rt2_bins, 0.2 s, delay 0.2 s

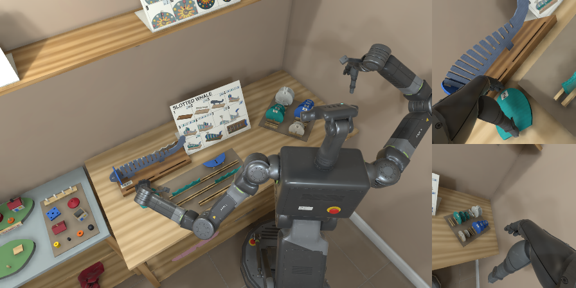R 406 -160 516, 0 0 -100, 100 0 0, 96, tips 15 -12 123, 21 106 124, 4 106 125, -13 107 122, -28 104 102. L 91 744 25, 3 11 -99, -93 -36 -7, 94, tips 15 9 124, 21 -100 126, 4 -100 125, -12 -110 119, -28 -100 105. Base. Camera -607 285 1360, 61 8 -79, 8 -100 -4

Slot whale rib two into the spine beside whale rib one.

0 128 128 128 128 128 128 0 128 128 128 128 128 128 128 128 128 128 128 128 128 128 128 128 128 128 128 128 128 38 128 128 128 128 130 127 128 131 128 128 128 128 128 130 129 128 128 128
